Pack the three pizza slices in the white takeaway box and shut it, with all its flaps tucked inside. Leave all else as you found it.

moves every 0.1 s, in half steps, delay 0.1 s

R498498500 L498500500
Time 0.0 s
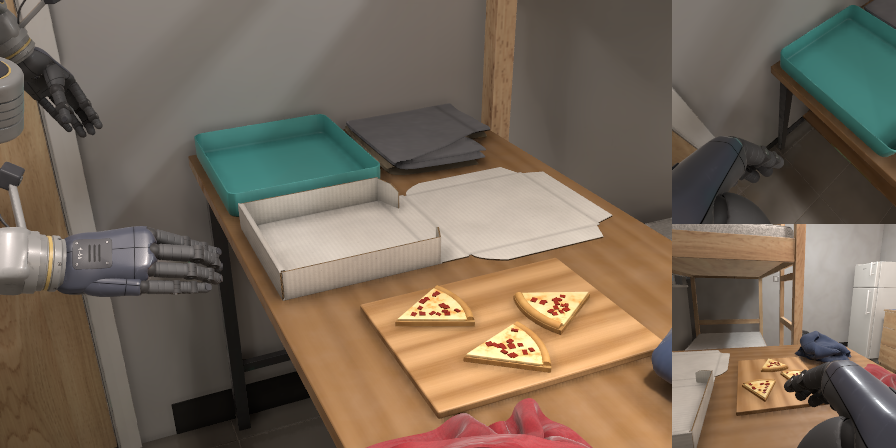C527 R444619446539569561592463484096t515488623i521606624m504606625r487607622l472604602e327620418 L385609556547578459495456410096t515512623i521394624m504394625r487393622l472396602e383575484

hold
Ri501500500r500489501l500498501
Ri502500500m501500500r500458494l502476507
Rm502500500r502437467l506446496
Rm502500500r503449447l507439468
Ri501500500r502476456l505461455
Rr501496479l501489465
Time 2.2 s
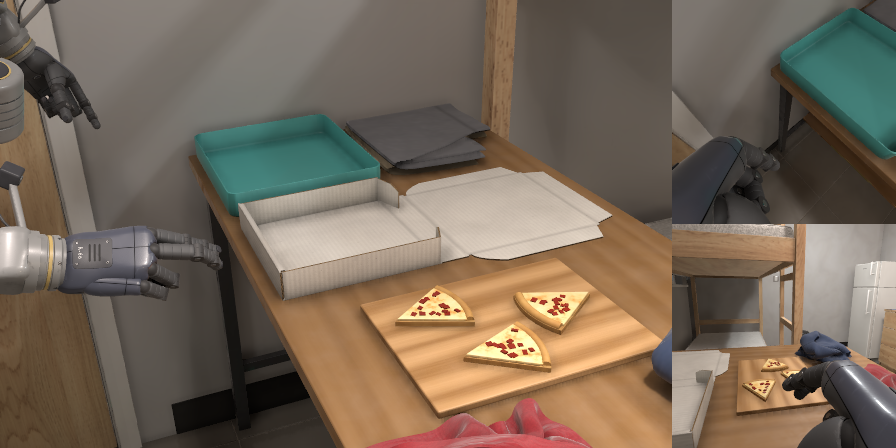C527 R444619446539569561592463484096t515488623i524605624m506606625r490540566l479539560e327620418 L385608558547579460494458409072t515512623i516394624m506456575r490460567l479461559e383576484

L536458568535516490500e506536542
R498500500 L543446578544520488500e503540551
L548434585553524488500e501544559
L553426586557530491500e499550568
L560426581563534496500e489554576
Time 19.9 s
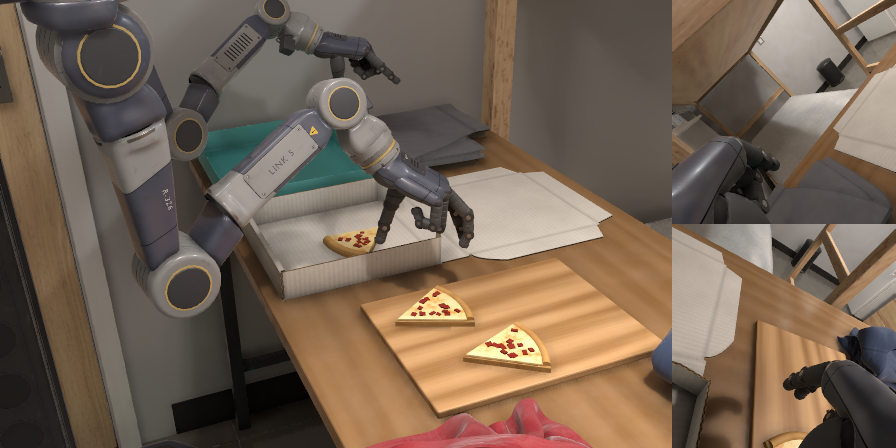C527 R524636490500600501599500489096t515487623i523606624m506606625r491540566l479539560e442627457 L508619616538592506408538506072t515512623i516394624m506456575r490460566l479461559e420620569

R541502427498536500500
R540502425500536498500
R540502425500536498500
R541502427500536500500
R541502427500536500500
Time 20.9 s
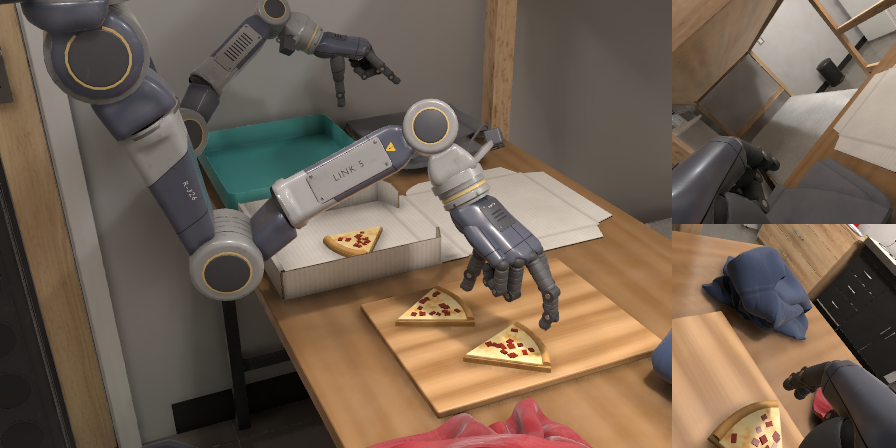C527 R547638452500600500571500429096t515487623i523606624m506606625r491540566l479539560e457622461 L508619616538592506408538506072t515512623i516394624m506456575r490460566l479461559e420620569

R511498477500510500500
hold
hold
hold
R498500500
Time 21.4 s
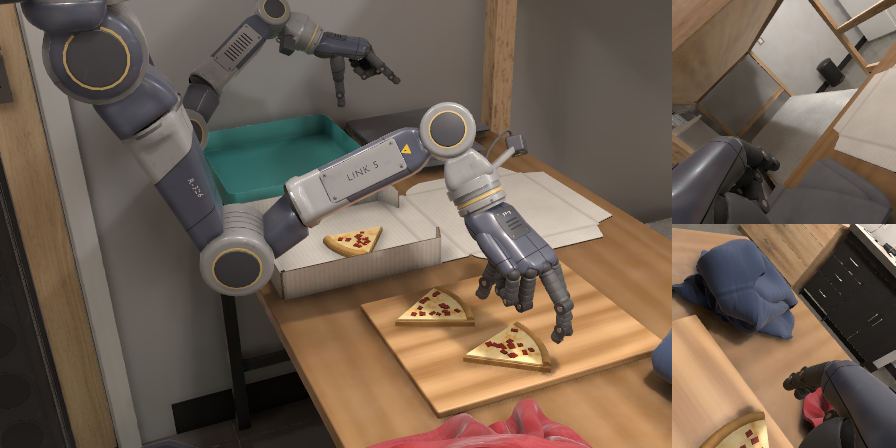C527 R550638447500600500566500425096t515487623i523606624m506606625r491540566l479539560e461621461 L508619616538592506408538506072t515512623i516394624m506456575r490460566l479461559e420620569

hold
R498500500
R498500500
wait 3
R498522500
R498546500500502498500
R500554500
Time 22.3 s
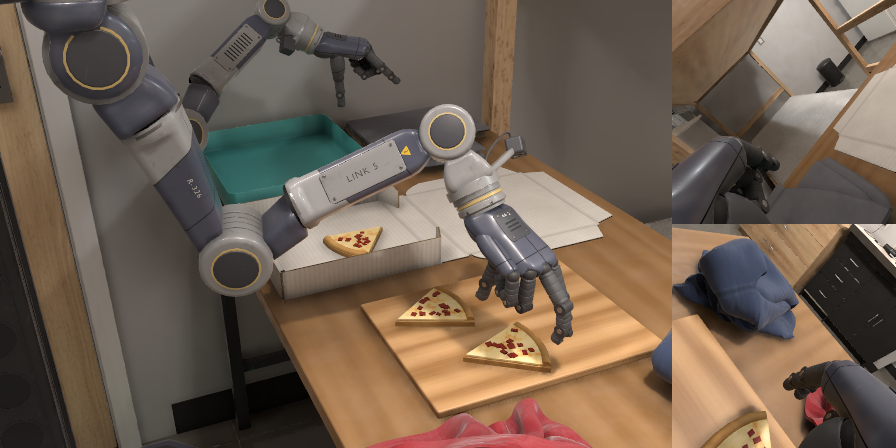C527 R550639448500600500566500425096t515487623i523606624m506606625r491540566l479539560e460621461 L508619616538592506408538506072t515512623i516394624m506456575r490460566l479461559e420620569

R500548500
R498540500
R498532498
R498516498
hold
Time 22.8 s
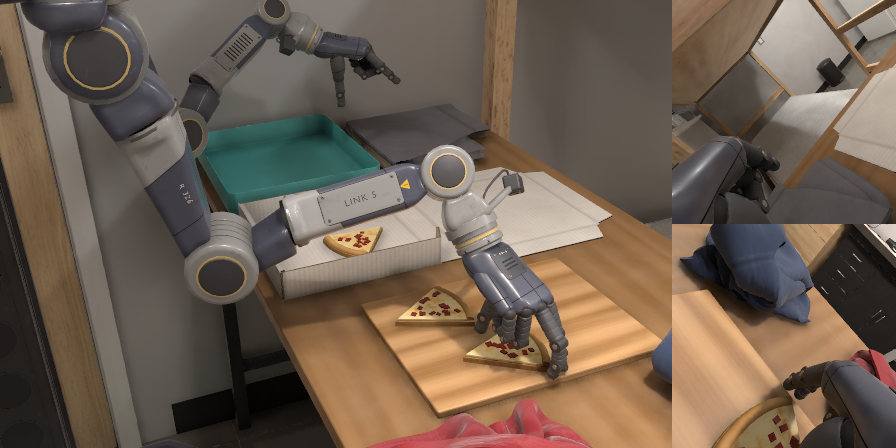C527 R550652448501600500565499424096t515487623i523606624m506606625r491540566l479539560e456623460 L508619616538592506408538506072t515512623i516394624m506456575r490460566l479461559e420620569

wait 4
R500498498
Rm501500500
hold
hold
Rt500513502i500488502m500491501
R498496498t500517502i500483502m500487501
Rt500515501m500487500
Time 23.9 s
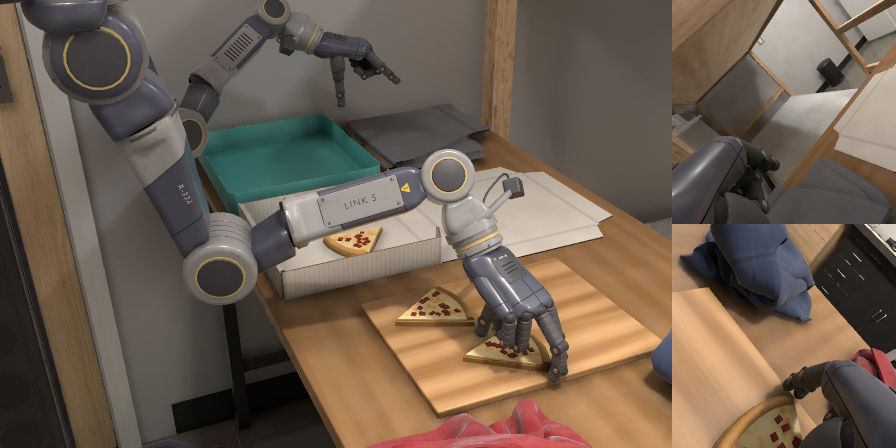C527 R550653448501600500565499424096t515490623i523604625m507605625r491540566l479539560e456623459 L508619616538592506408538506072t515512623i516394624m506456575r490460566l479461559e420620569

R498498500i500489500m500501500
Rt500501501i500502500m500499500
Rt501504501i500502500r499500497l500500497
Rm500498500
Rt501507500i500497500m500495500r500500497
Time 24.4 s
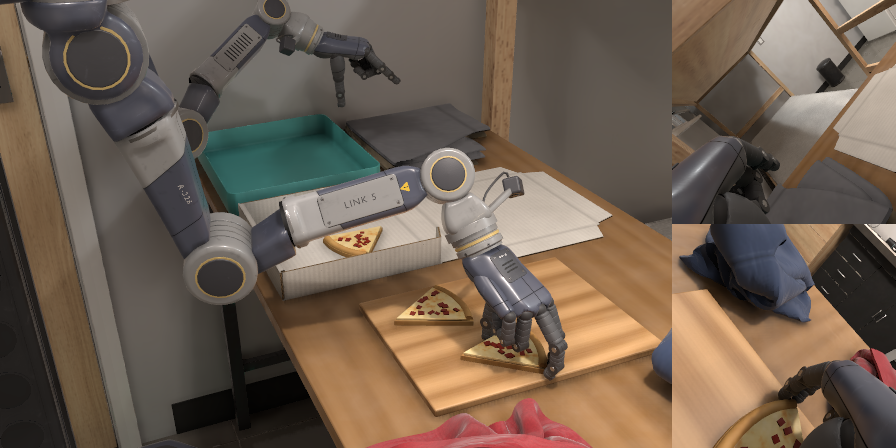C527 R550653448501600500565499424082t515500625i524594626m506601625r490540565l479539559e456623460 L508619616538592506408538506072t515512623i516394624m506456575r490460566l479461559e420620569

Rt500506500r500500497l501501498
R498496498t500505500l501501498
R498488500r500501497l501501498
R497468503500496500500l500501498
R491446506500490500500
